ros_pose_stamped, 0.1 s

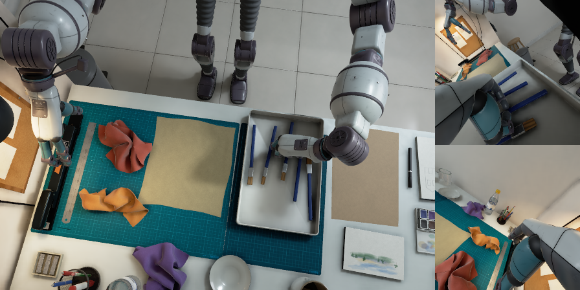R 707 -339 225, 0 0 -100, 100 0 0, 119, tips 21 -14 152, 30 130 154, 6 130 155. L 612 274 13, 0 1 -100, 3 100 1, 0, tips 24 -44 133, 27 -70 136, 9 -55 82. Base. Camera 924 79 1038, -29 -3 -96, -14 99 1
right_pose: {position: {x: 0.7071, y: -0.3388, z: 0.2254}, orientation: {x: 0.707, y: 0.707, z: -0.001, w: 0.001}}
right_gripper: {position: 0.1190}
right_thumb: {thumb_x: 0.0213, thumb_y: -0.0136, thumb_z: 0.1519}
right_index: {index_x: 0.0300, index_y: 0.1296, index_z: 0.1536}
right_middle: {middle_x: 0.0057, middle_y: 0.1303, middle_z: 0.1545}
left_pose: {position: {x: 0.6116, y: 0.2742, z: 0.0126}, orientation: {x: -0.017, y: -1.000, z: -0.003, w: 0.001}}
left_gripper: {position: 0.0000}
left_thumb: {thumb_x: 0.0241, thumb_y: -0.0436, thumb_z: 0.1331}
left_index: {index_x: 0.0272, index_y: -0.0697, index_z: 0.1356}
left_middle: {middle_x: 0.0086, middle_y: -0.0547, middle_z: 0.0819}
base: {forward: 0.0000, left: 0.0000, turn_left: 0.000}

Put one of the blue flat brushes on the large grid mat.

right_pose: {position: {x: 0.7067, y: -0.3387, z: 0.2253}, orientation: {x: 0.707, y: 0.707, z: -0.001, w: 0.001}}
right_index: {index_x: 0.0300, index_y: 0.1295, index_z: 0.1536}
right_middle: {middle_x: 0.0057, middle_y: 0.1302, middle_z: 0.1545}
left_pose: {position: {x: 0.6115, y: 0.2741, z: 0.0226}, orientation: {x: -0.017, y: -1.000, z: -0.003, w: 0.002}}
left_gripper: {position: 0.0003}
left_thumb: {thumb_x: 0.0241, thumb_y: -0.0456, thumb_z: 0.1331}
left_index: {index_x: 0.0276, index_y: -0.0675, index_z: 0.1340}
left_middle: {middle_x: 0.0086, middle_y: -0.0546, middle_z: 0.0818}
base: {forward: 0.0001, left: 0.0002, turn_left: 0.000}
